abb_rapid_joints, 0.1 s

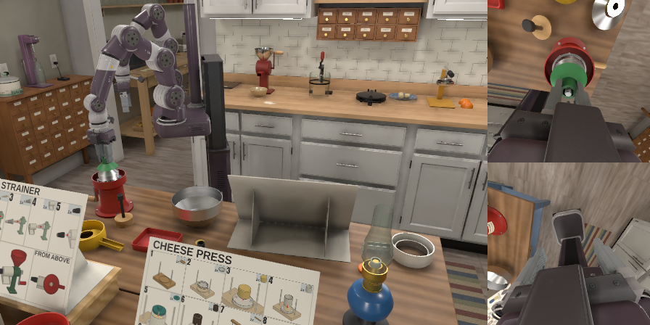R joints -34 0 7 134 0 39 33, 283 -36 1105, 0 0 -100, 0 -100 0, 94. L joints 34 9 34 108 0 30 27, 333 374 1008, -1 -1 -100, 87 -49 -1, 27. Torso joints 781. Base. Camera 17 1818 1588, -15 -90 -40, -99 17 -1
T_ROB_R: MoveAbsJ [-33.6,0.5,6.5,133.5,0.4,38.9,33.3], vmax, fine, tool0;
T_ROB_R: g_MoveTo 94.0;
T_ROB_L: MoveAbsJ [33.6,8.6,33.6,108.5,-0.1,29.6,27.2], vmax, fine, tool0;
T_ROB_L: g_MoveTo 26.7;
Set_torso [780.7];
Set_base [0.0,0.0,0.0];

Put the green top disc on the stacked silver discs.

T_ROB_L: MoveAbsJ [33.7,9.2,34.1,108.4,-0.1,28.6,27.2], vmax, fine, tool0;
T_ROB_L: g_MoveTo 0.0;
Set_base [0.2,-0.1,0.0];
